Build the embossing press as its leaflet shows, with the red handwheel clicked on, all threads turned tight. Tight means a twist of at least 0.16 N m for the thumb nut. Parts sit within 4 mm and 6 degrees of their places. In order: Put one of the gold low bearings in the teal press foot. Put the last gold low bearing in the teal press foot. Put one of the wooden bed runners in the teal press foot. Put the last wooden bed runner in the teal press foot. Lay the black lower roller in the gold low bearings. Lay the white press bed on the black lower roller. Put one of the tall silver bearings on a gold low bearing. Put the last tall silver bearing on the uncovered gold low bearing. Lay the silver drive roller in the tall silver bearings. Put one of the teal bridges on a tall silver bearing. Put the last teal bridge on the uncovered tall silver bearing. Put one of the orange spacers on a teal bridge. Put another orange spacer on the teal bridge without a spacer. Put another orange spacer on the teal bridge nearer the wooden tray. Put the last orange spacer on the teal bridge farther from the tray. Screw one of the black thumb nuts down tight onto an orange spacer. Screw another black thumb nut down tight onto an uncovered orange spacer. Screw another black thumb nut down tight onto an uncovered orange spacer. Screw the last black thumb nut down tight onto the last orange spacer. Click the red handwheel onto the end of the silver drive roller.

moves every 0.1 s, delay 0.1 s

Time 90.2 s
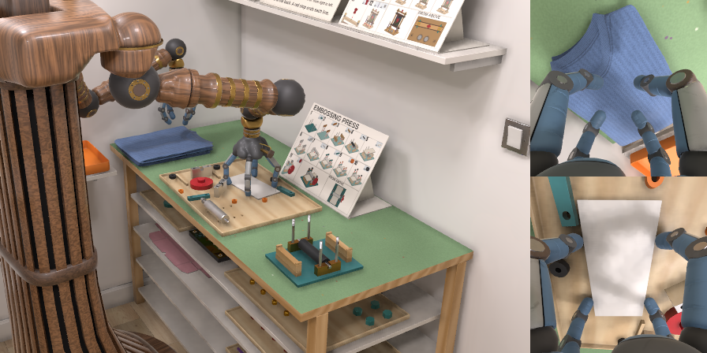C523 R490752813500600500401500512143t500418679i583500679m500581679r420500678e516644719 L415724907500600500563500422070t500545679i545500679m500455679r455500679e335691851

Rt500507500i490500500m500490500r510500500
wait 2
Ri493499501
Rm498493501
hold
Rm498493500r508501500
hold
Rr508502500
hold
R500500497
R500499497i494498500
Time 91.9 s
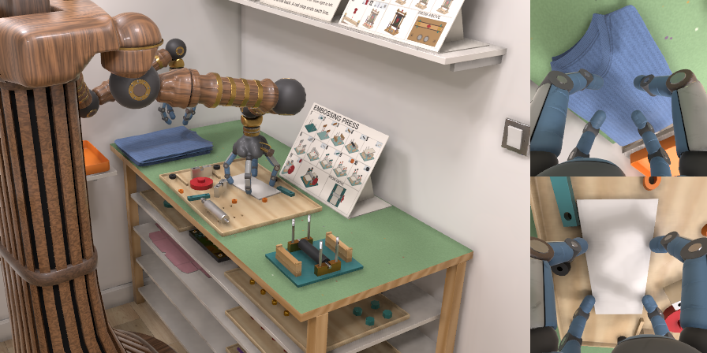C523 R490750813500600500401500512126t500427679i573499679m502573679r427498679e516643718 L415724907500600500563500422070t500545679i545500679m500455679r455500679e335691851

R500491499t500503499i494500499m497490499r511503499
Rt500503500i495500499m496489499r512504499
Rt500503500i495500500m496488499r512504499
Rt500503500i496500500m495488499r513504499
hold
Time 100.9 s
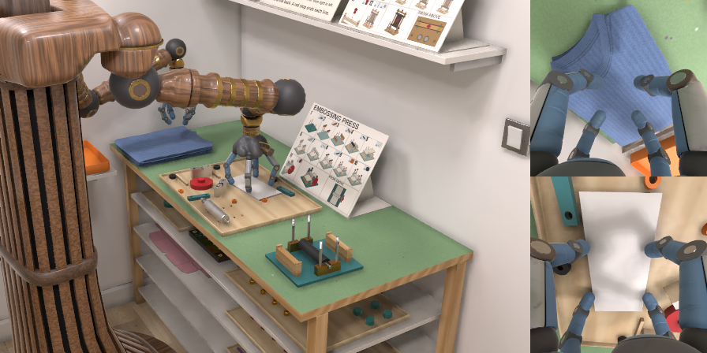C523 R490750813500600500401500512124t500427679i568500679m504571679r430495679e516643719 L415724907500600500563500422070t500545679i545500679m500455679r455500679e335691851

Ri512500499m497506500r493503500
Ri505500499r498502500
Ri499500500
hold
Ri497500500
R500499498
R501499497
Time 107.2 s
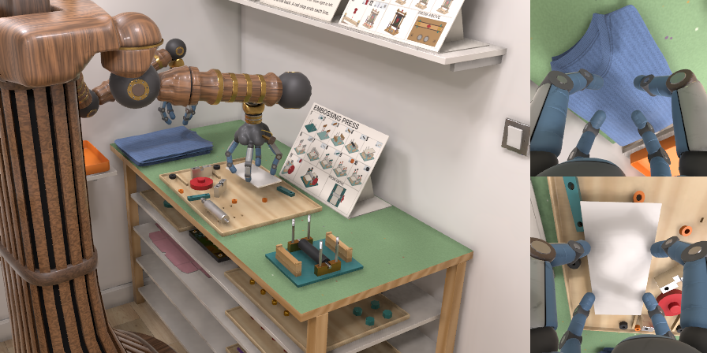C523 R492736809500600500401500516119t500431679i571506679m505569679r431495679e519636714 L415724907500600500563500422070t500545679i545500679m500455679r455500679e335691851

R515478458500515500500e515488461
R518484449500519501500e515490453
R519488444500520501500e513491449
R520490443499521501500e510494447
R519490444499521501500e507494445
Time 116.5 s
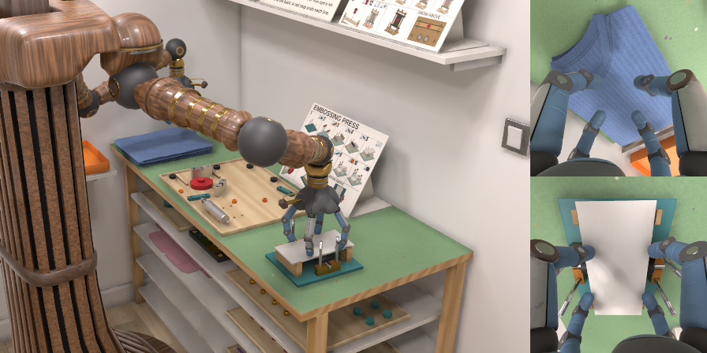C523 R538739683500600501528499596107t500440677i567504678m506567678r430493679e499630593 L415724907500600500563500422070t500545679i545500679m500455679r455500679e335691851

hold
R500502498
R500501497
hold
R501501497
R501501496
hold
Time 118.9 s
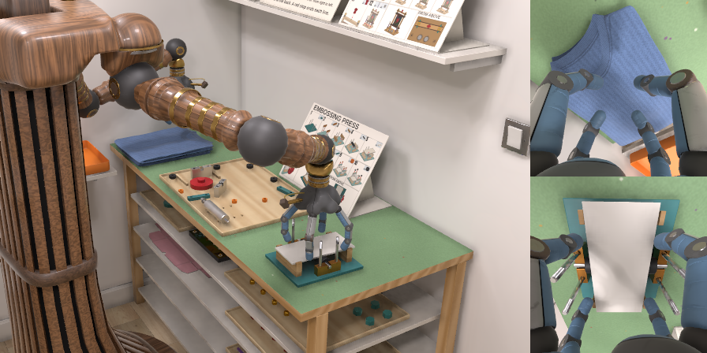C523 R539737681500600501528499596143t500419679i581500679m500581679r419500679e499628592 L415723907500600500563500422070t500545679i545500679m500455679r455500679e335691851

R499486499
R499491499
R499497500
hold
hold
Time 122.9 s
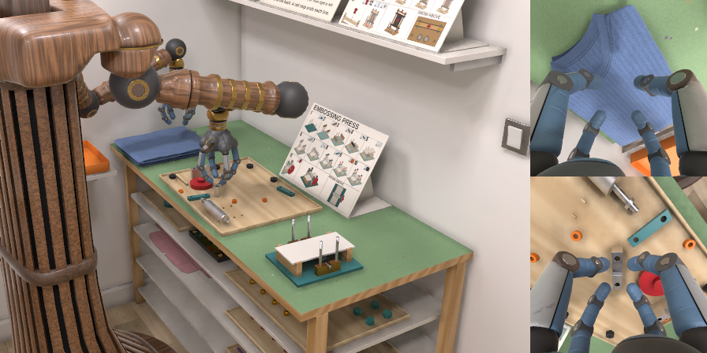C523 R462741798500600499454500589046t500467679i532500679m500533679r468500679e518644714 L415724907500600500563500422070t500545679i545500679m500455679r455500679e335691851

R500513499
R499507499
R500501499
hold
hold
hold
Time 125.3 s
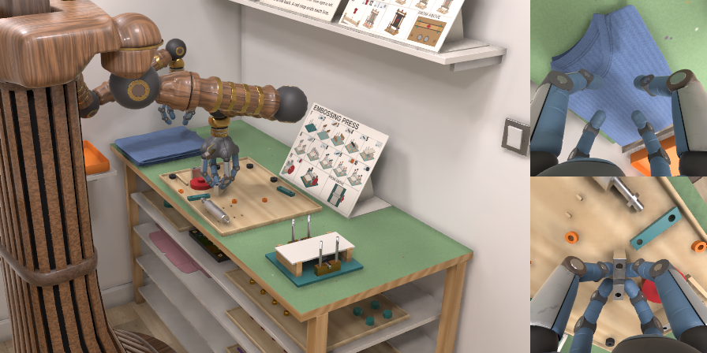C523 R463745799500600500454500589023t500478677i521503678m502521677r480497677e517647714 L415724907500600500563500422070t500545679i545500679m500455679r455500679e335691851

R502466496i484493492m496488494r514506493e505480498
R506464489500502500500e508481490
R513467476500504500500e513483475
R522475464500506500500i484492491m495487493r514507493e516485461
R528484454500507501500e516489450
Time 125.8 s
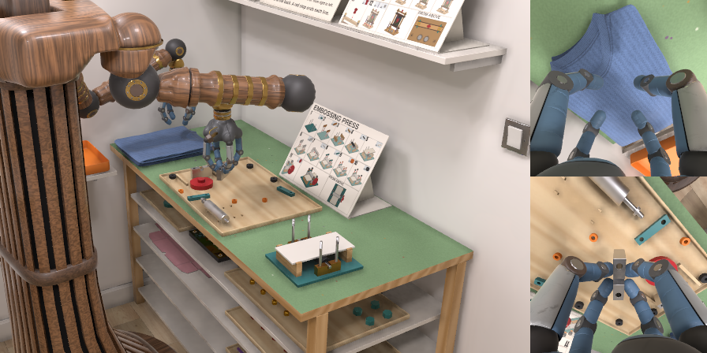C523 R467728791500600501458500591023t500478677i521503678m502521677r480497677e522637707 L415724907500600500563500422070t500545679i545500679m500455679r455500679e335691851

R531490450499508501500i484490491e514490446
R531492449499508500500e511491443
R531492449499508500500e507491442
R531491449499508500500i484489491m494487493r514508493e504489440
R531491450499508500500e500491440
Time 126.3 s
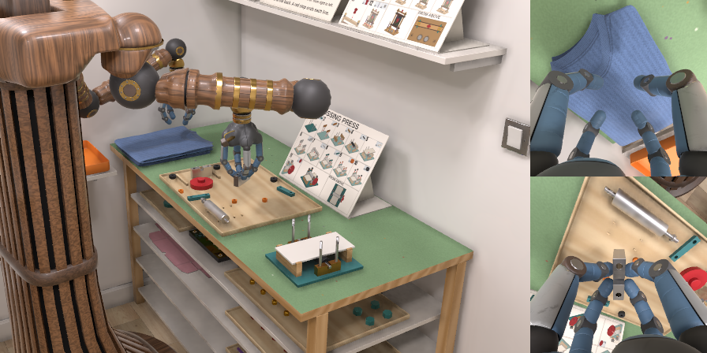C523 R483723767500600501471499596023t500478677i521502678m502521677r480497677e529631675 L415724907500600500563500422070t500545679i545500679m500455679r455500679e335691851

R531492450499508500500e496490441
R531492449499509500500i484488491m493487493r514509492e492488442
R531492449499509500500e489486442
R531491450500508500500e485487443 Le502500501
R531491450500508500500e481488445
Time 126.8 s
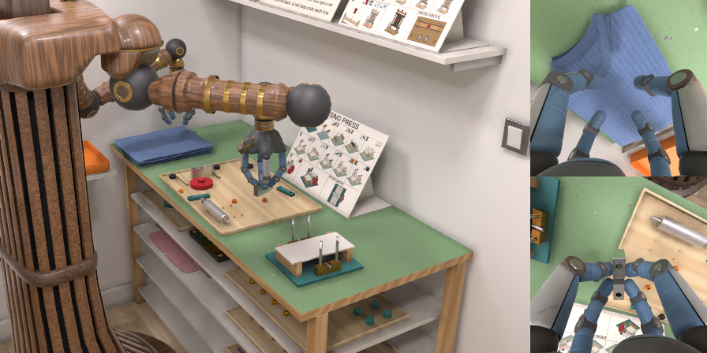C523 R502718736500600501489499599023t500478677i521502678m502521677r480498678e526624640 L415724907500600500563500422070t500545679i545500679m500455679r455500679e335691851

R532492449499508500500m492487493r513510492
R531495449499508500500
R530494451499508500500e476489457
R530495450499508500500e475489461
R531495450499509499500t501510495m491487493r514511493e474491463
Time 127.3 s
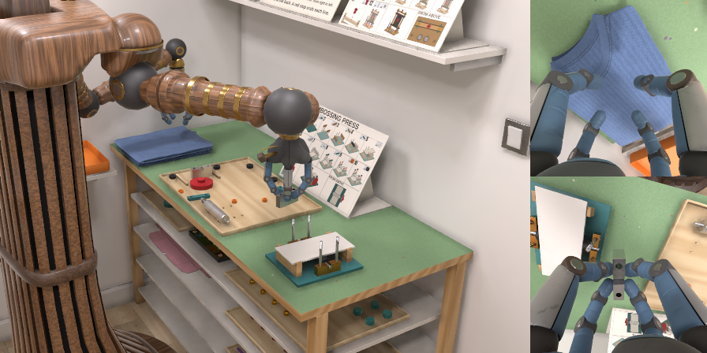C523 R520714708499600500504500600023t500478677i521502678m502521677r480498677e512618609 L415724907500600500563500422070t500545679i545500679m500455679r455500679e335691851

R531496450500509499500e473494466
R530498450500508500500e475496472
R531498450499508500500e478496477
R531498451499508499500t501510494m490487493e479496479
R529499452500508499500e481497483
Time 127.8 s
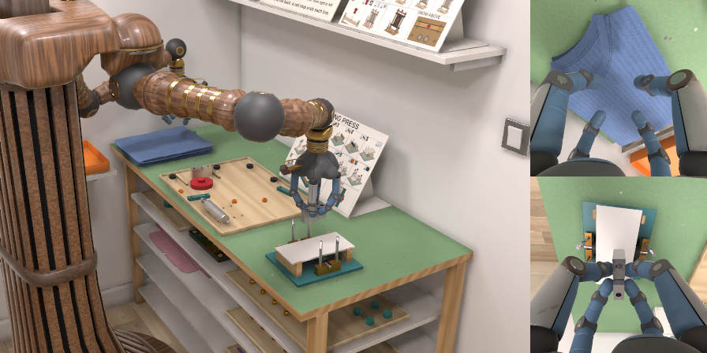C523 R538713680499600500520500598023t500478678i521502678m502521677r480498678e497614590 L415723907500600500563500422070t500545679i545500679m500455679r455500679e335691851

R522504461500507500500
R513510477499504499500
R506511490
R501505497
R498500500
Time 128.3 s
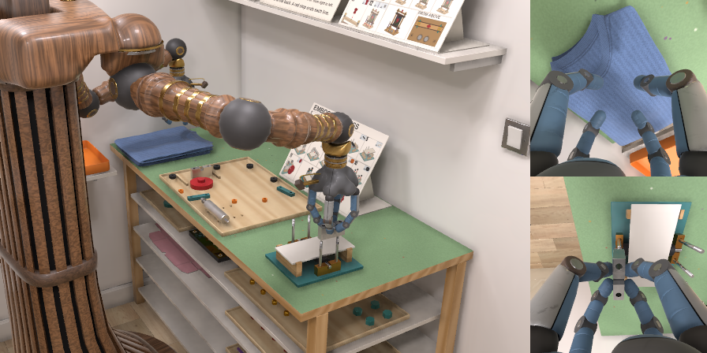C523 R548717665500600500528500596023t500478677i521502678m502521677r480498678e490616584 L415723907500600500563500422070t500545679i545500679m500455679r455500679e335691851

hold
hold
hold
hold
R498499501
Rt501510495m489487493r514511492
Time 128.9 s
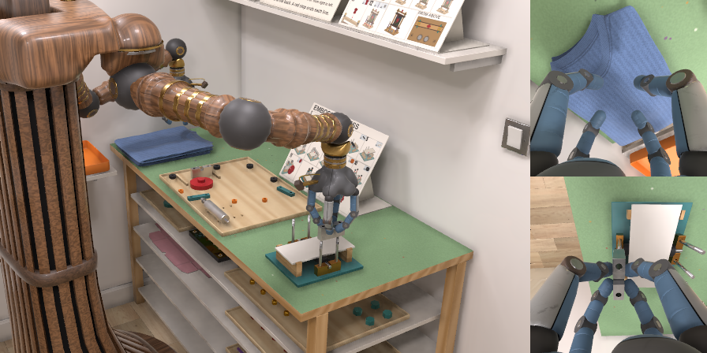C523 R547717665500600500528500596023t500478677i521502678m502521677r480498678e490616583 L415723907500600500563500422070t500545679i545500679m500455679r455500679e335691851

hold
hold
R497501499
R495503499t501510495
R496505499t501510495
R498506499t501511495
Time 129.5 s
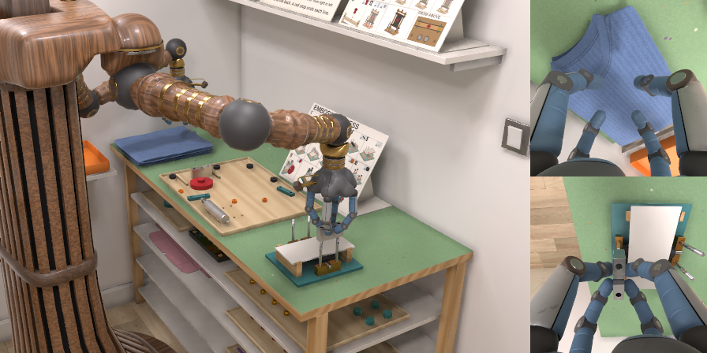C523 R546719665500600500528500596023t500478677i521502678m501521677r480498678e489617583 L415723907500600500563500422070t500545679i545500679m500455679r455500679e335691851

R499503500t501511494
Rt501510494
Rt501510494
Rt501510494
R499500500t501510495
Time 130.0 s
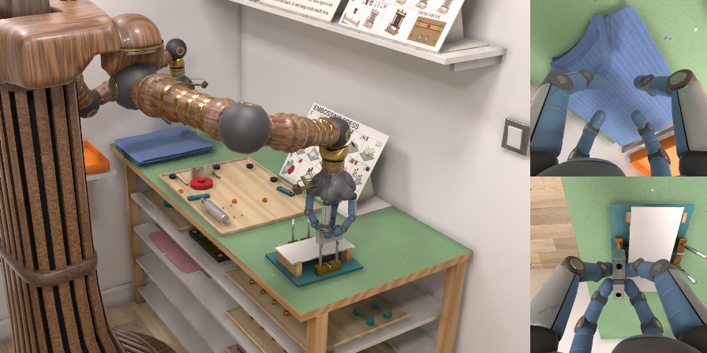C523 R546720665500600500528500596023t500478677i521502678m501521677r480498678e489618583 L415723907500600500563500422070t500545679i545500679m500455679r455500679e335691851

R499504500t501510495
R499508500t501510495
R499510500t501511494
R499510500t501511494
R498506500t501511494
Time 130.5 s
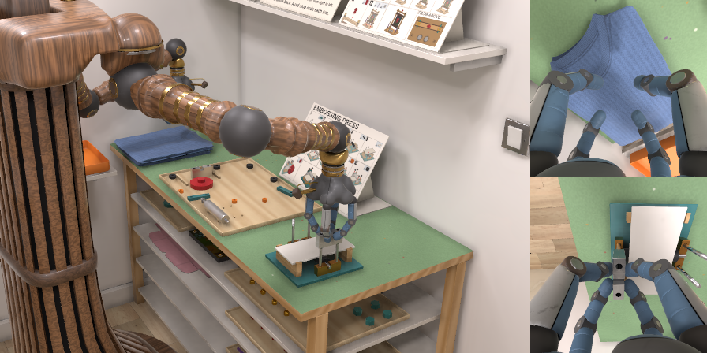C523 R546724665500600500528500596023t500478678i521502678m501521677r480498678e490620583 L415723907500600500563500422070t500545679i545500679m500455679r455500679e335691851

Rt501511494
Rt501511494
Rt502511494
R499499500t502511494e504498501
R499506500t502511494e504502503 Le502498501
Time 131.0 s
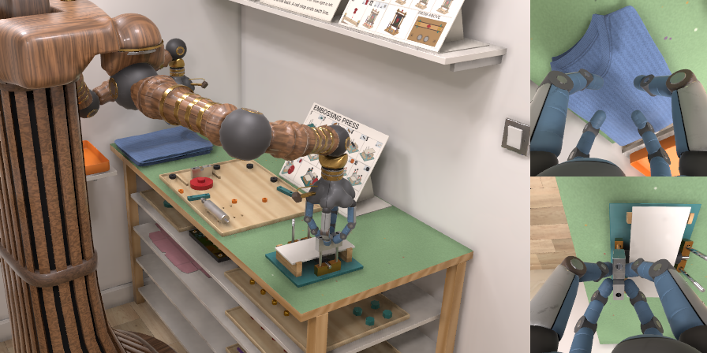C523 R546726665500600500528500596023t500478677i521502678m501521677r480498678e490622584 L415723907500600500563500422070t500545679i545500679m500455679r455500679e335691851

R499515500t502511494e503509502
R499521500t502511494e505514505
R499522500t502511494e503515503
R498518500t502511494e503511503
R498513500t502511494
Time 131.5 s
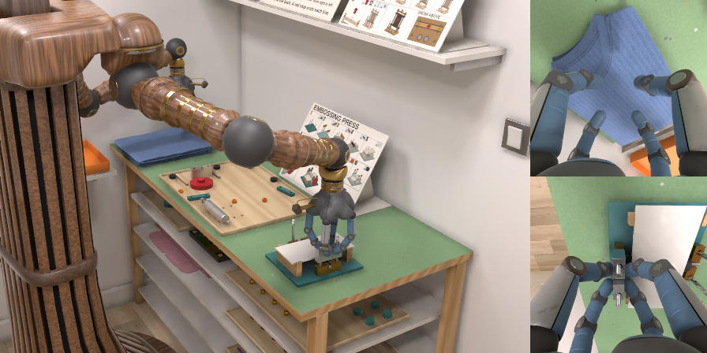C523 R546735665500600500528500596023t500478677i521502678m501521677r480498678e491626585 L415723907500600500563500422070t500545679i545500679m500455679r455500679e335691851

R499505500t502511494
Rt502511494
Rt502511494
Rt502511494
Rt501508496i488496494m492490495r511504495
Rt500503498i496497498m497497498r504503498
R499497500t500499500i501500500m500501500r499500500
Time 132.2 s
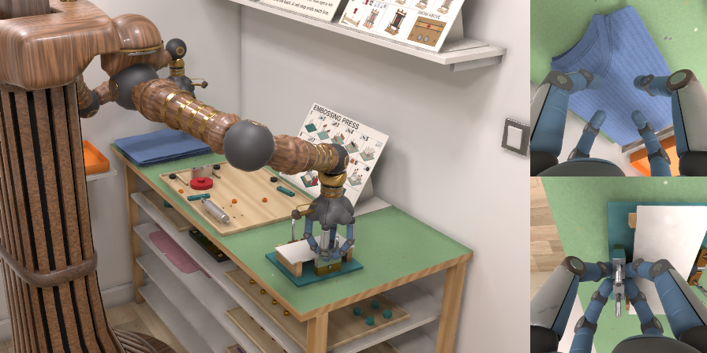C523 R546739665500600500528500596023t500478678i521502678m501521677r480498678e491629585 L415723907500600500563500422070t500545679i545500679m500455679r455500679e335691851

R498496500t500499500m500501500r499501500
R498494500t500498500i502499500m499502500r498501500
R499486500t500498500i502499500m499502500r498501500
R499476500t500494500i508498500m499506500r493501500
R499467500t500492500i510498500m499509500r490502500
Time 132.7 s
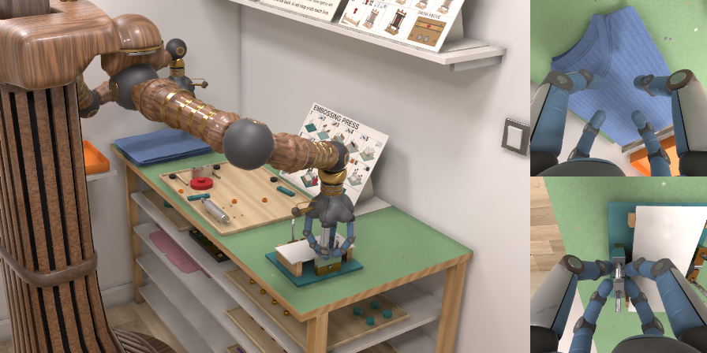C523 R546736665500600500528500596029t500475678i524503679m502524678r477497678e491627585 L415723907500600500563500422070t500545679i545500679m500455679r455500679e335691851

R497463502t500494501m499507501e499477499 Le502499500
R490466514i504499500e504479503
R482474529m499502501r498501501e512487511
R475487541e519497517
R470496549e525502523
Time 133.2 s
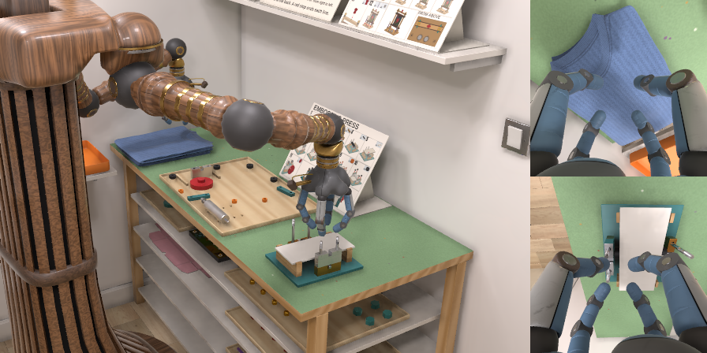C523 R542718672501600500528500596045t500468679i533501678m500532678r467499678e492617585 L415723907500600500563500422070t500545679i545500679m500455679r455500679e335691851

R468499552500501500500e528504527
R467501551e529508531
R467501551e530513536
R468500551e530512540
R468503551e530513544
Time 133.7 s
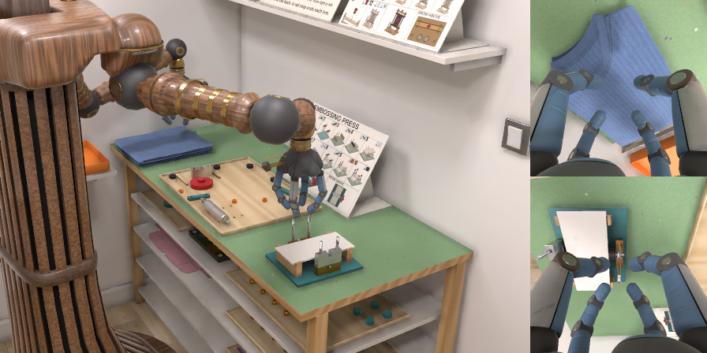C523 R525718700501600500529500596045t500468679i533501678m500532679r467500679e507620601 L415724907500600500563500422070t500545679i545500679m500455679r455500679e335691851

R468504551501501501500e528514547
R468503550e527514551 Le501499501
R468503550e524515554
R467504551e521517558
R468504551e518514562
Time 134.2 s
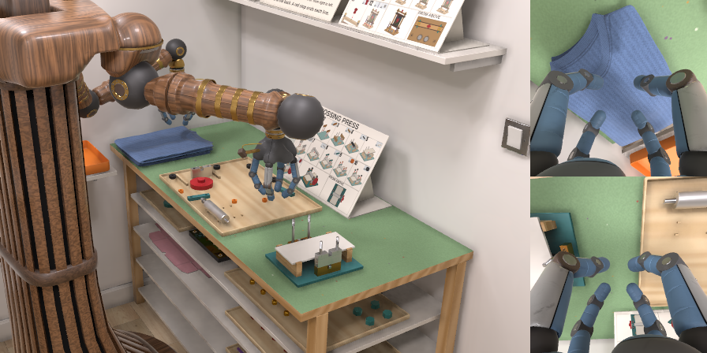C523 R507720729500600500530500595045t500468679i533501678m500532679r467500679e522627628 L415724907500600500563500422070t500545679i545500679m500455679r455500679e335691851

R468506550501501500500e514515562
R468505550e510515561
R468504550
R469505550
R469506550e497514563
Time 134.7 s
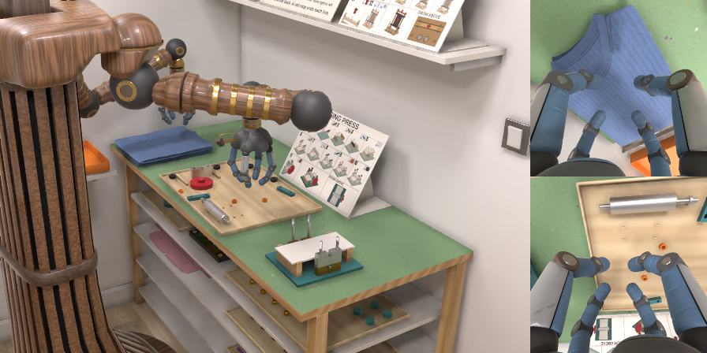C523 R491723755500600500531500595045t500468679i533501678m500532679r467500679e529634663 L415724907500600500563500422070t500545679i545500679m500455679r455500679e335691851

R469505549501501500500e493510563
R468505549e489511561
R469505550e486510559
R469505550501500500500e483509557
R469505549e479510555
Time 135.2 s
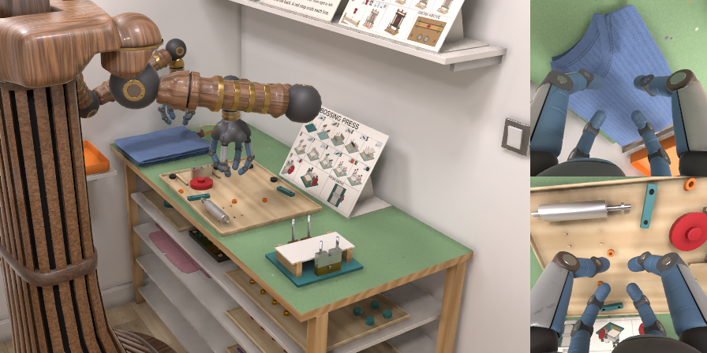C523 R474726784500600499532501595045t500468679i533501678m500532679r467500679e524640698 L415724907500600500563500422070t500545679i545500679m500455679r455500679e335691851

R469505549e476509553
R470505549502501500500e474506551
R470505550e471507549
R470505549e467508548
R470508547501500500500e465506545
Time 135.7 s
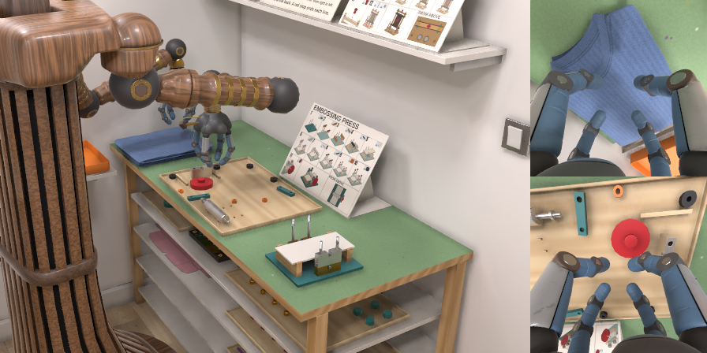C523 R454730815500600499534501594045t500468679i533501678m500532679r467500679e510644729 L415724907500600500563500422070t500545679i545500679m500455679r455500679e335691851

R474510542e466506539
R484515527e476509524
R493519512e487510510
R499513502e495508502
hold
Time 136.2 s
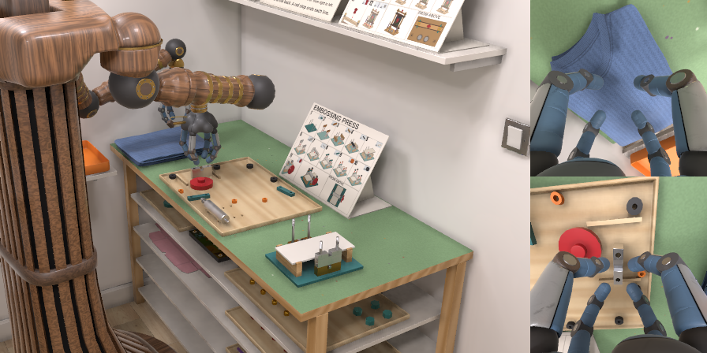C523 R442738834500600499534501594045t500468679i533501678m500533679r467500679e494648746 L415724907500600500563500422070t500545679i545500679m500455679r455500679e335691851

hold
hold
hold
hold
R501499498
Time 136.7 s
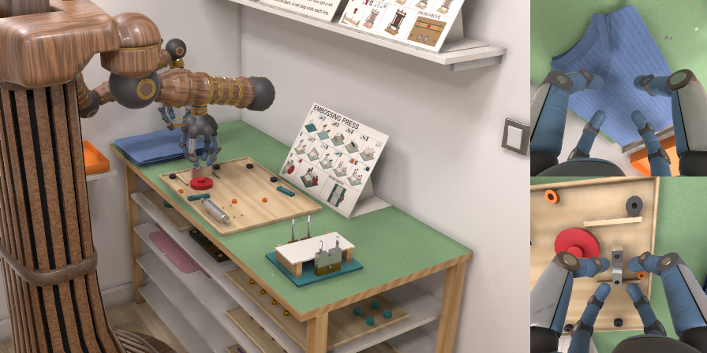C523 R442739834500600500534500594045t500468679i533501678m500533679r467500679e495649746 L415724907500600500563500422070t500545679i545500679m500455679r455500679e335691851

R502499498
hold
hold
hold
R499508498500501500500
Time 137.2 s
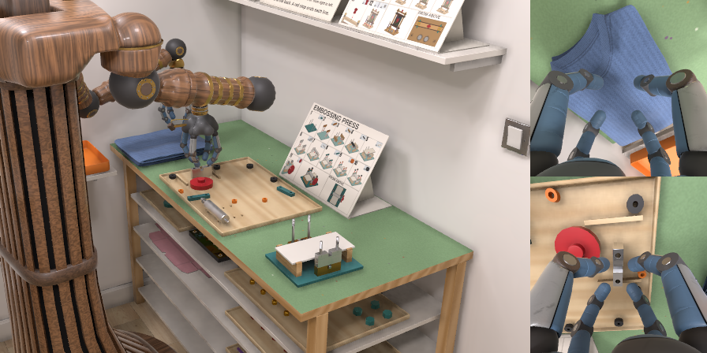C523 R443739834500600500534500594045t500468679i533501678m500533679r467500679e495649746 L415724907500600500563500422070t500545679i545500679m500455679r455500679e335691851

R499516497
R499517497
R500514498
R500508499
hold
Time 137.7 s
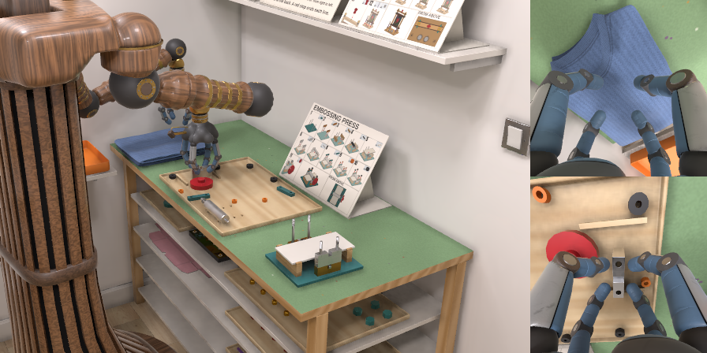C523 R443747834500600499534501594045t500468679i533501678m500533679r467500679e494653745 L415724907500600500563500422070t500545679i545500679m500455679r455500679e335691851

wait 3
Rt500503500i498499500m500498500r503500500
Rt500505500i496499500m500495500r505500500
Rt500505500r506500500
Rt500505500i496500501m500495500r506500500
Rt500505500i496500501m500495500r506500500
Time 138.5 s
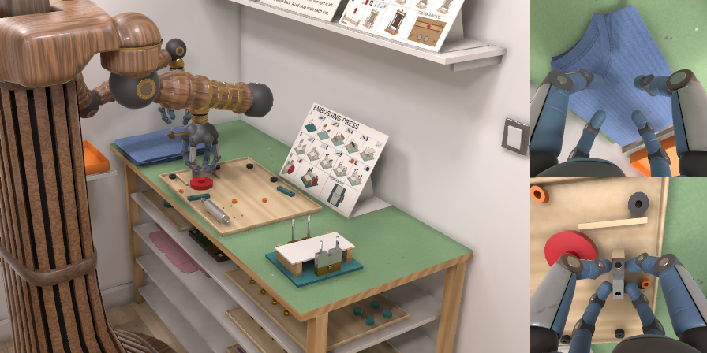C523 R443747834500600500534500594036t500473679i529500678m500528679r472500679e493654745 L415724907500600500563500422070t500545679i545500679m500455679r455500679e335691851

Rt500505500i495500500m500495500r506500500
Rt500506500i494500500m500495500r506500500
Rt500501499i498500499m500499499r503500499
Rt500505497i492500496m500492496r508501495
Rt500509494i485499492m499486492r515501491
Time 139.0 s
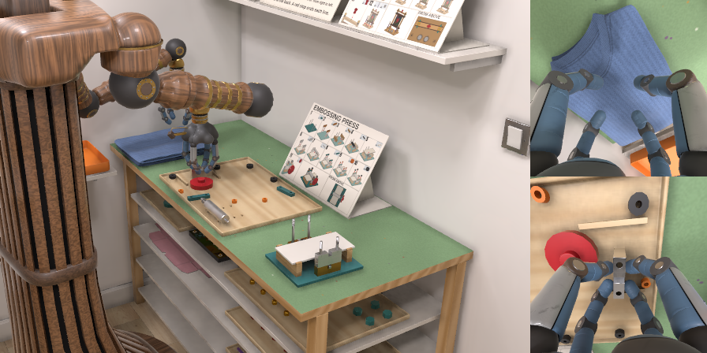C523 R443747834500600500534500594029t500477679i526500680m501525679r477499680e493654745 L415724907500600500563500422070t500545679i545500679m500455679r455500679e335691851

R500497499t500512493i482499490m499482490r517501490
R500488498t500508496i489498495m498489495r510502495
R500477498i491496495m497491496r509504496e504487501
R502468495i491495496m496491496r508505496e507482500
R505463490i490494495m496490495r509505495e512481494
